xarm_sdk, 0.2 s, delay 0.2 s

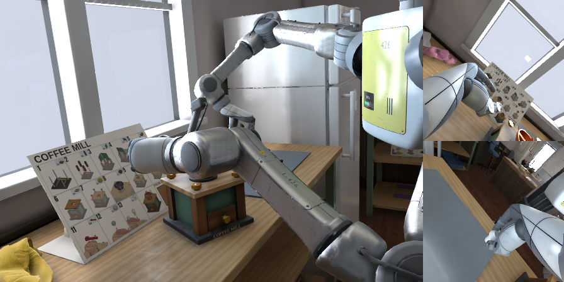R 406 -420 163, 0 -1 -100, -99 15 0, 4, tips 16 35 134, 18 63 135, 7 49 68, -11 46 60. L 642 60 285, 5 -97 -24, -100 -5 0, 16, tips 15 -28 135, 17 -74 135, 7 -47 80, -11 -43 71. Base. Camera 514 845 473, 0 -97 -23, -100 2 -8
right.set_servo_cartesian([406.3, -420.5, 163.3, -180.0, -0.5, -98.6])
right.set_gripper_position(36)
right.move_thumb(16.1, 35.1, 133.6)
right.move_index(18.0, 62.9, 135.3)
right.move_middle(6.9, 48.5, 67.6)
right.move_ring(-11.2, 46.2, 60.2)
left.set_servo_cartesian([641.8, 60.3, 284.7, -180.0, -76.1, -87.1])
left.set_gripper_position(134)
left.move_thumb(14.8, -27.9, 134.7)
left.move_index(16.7, -73.7, 135.0)
left.move_middle(7.0, -47.0, 80.3)
left.move_ring(-10.6, -43.5, 71.4)
base.move(0.0, 0.0, 0.0)

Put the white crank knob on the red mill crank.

right.set_servo_cartesian([437.6, -335.6, 210.8, -179.9, 0.0, -125.4])
right.set_gripper_position(0)
right.move_thumb(18.0, 50.0, 128.7)
right.move_index(19.5, 47.4, 129.5)
right.move_middle(6.9, 48.5, 67.3)
right.move_ring(-11.5, 46.5, 60.2)
left.set_servo_cartesian([642.0, 60.2, 284.3, -180.1, -76.0, -87.0])
left.move_thumb(14.6, -27.7, 134.7)
left.move_index(16.6, -73.9, 135.0)
left.move_middle(6.8, -47.0, 79.6)
left.move_ring(-10.6, -43.5, 71.5)
